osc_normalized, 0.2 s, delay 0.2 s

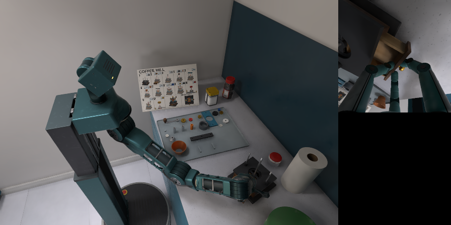R 560 -289 61, 3 28 -96, -94 -31 -12, 17, tips 0 -9 153, 18 10 153, -18 10 152. Base. Camera 191 -666 991, 13 72 -68, 98 -21 -4

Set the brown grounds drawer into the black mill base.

[0.005, 0.004, -0.003, 0.000, 0.000, 0.000, 0.97, 0.000, 0.000, 0.000, 0.000, 0.000, 0.000, 0.000, 0.000, 0.000, 0.000, 0.000, 0.000]
